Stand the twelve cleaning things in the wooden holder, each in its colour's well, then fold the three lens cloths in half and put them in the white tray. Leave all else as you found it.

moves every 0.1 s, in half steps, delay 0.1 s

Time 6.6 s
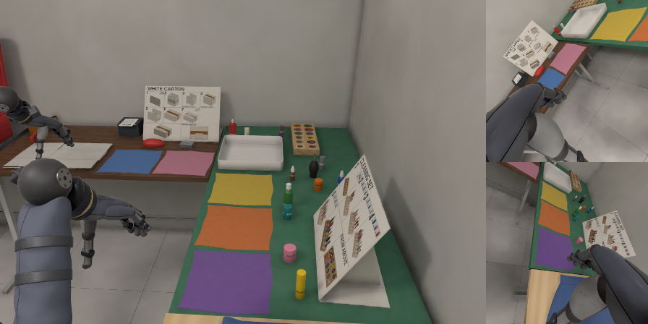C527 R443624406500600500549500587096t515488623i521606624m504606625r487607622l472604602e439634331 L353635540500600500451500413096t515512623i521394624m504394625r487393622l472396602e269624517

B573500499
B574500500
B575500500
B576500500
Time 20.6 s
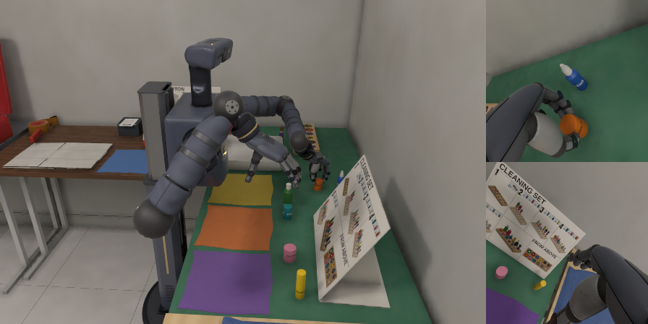C527 R522624468500600500600500493096t515488623i521606624m504606625r487607622l472604602e453634439 L580703606500600500414500449028t515475624i524433625m506432625r490460564l479461558e547645673

Li499507498m500507498r500500497l501499498
Ll501499498
Lr500500497l500500498
L498492501
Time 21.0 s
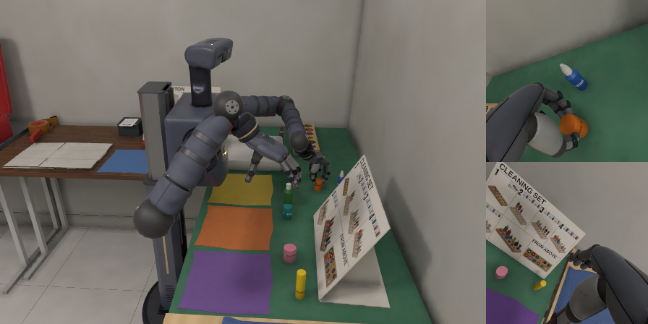C527 R522624468500600500600500493096t515488623i521606624m504606625r487607622l472604602e453634439 L580703606500600500414500449027t515475624i523433625m506433625r490460561l479460555e547645673

L498480501m500506498r500499497l500500498
L500464500e503476501
L500450500e503470501
L500436500t500488497r499499499l500499499e503464501
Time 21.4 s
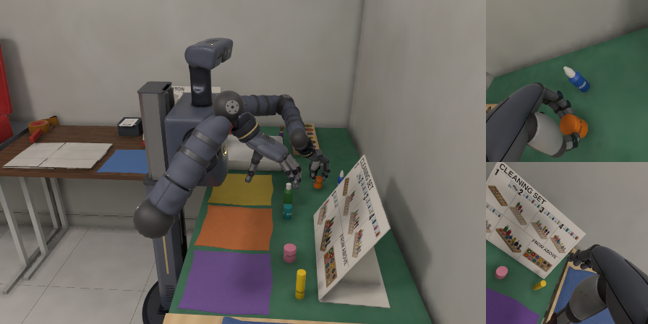C527 R522624468500600500600500493096t515488623i521606624m504606625r487607622l472604602e453634439 L580699607500600500414500449027t515475624i523433625m506433625r491459558l479460552e547642673

L500424500e504444502
L499414506e498416504
Re497498502 L497412514500498500500i499506499r500499499l500499499e489408512
L493422533e474416527
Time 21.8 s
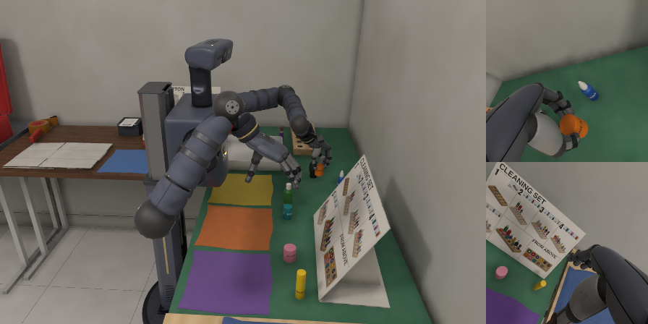C527 R522624468500600500600500493096t515488623i521606624m504606625r487607622l472604602e453635439 L580683607500600500414500449027t515475624i523433625m506433625r490459557l479459552e548630674

L490438557500496500500e462448547
L486460577500494500500e449478565
L486482587500494500500e442498572
L485494589500494500500e436510574
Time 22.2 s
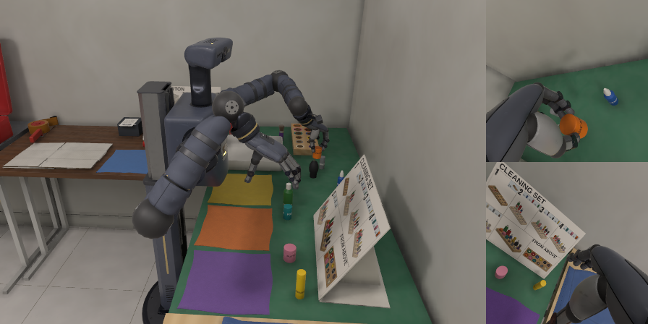C527 R522624468500600500600500493096t515488623i521606624m504606625r487607622l472604602e453634439 L578669618500600500416500446027t515475624i523433626m506433625r490458556l478458551e540618683

L483498590500492500500e431512570
L483500590500492500500
L483500590500494500500
L485500589501494502500
